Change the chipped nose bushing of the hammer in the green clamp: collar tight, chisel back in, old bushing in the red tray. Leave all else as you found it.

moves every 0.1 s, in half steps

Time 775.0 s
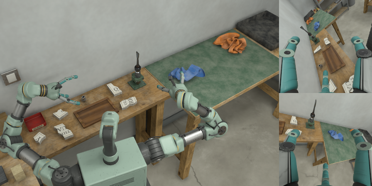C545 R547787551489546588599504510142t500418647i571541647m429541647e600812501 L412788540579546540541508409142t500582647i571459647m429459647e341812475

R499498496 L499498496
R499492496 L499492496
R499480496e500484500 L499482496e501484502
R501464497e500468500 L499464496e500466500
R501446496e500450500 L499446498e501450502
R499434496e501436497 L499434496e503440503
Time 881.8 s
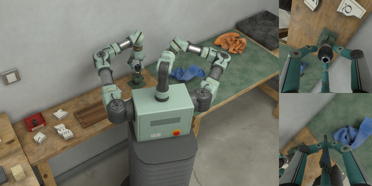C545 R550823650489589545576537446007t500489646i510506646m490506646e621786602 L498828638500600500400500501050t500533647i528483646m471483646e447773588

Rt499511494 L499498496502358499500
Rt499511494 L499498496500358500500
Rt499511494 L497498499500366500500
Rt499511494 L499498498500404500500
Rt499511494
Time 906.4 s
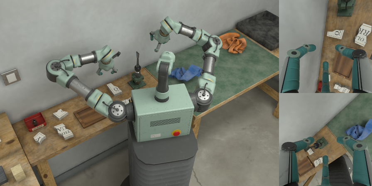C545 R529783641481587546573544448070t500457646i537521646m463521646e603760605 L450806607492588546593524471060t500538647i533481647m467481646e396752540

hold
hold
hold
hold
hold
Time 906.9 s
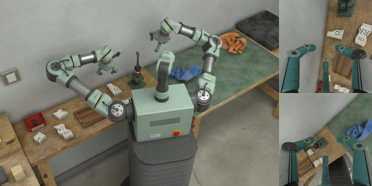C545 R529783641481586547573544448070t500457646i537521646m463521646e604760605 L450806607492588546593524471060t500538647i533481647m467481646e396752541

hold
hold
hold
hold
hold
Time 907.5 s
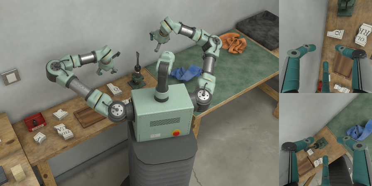C545 R529783641481586546573544448070t500457646i537521646m463521646e604760605 L450806607492588546593524471060t500538647i533481647m467481646e396752541

done
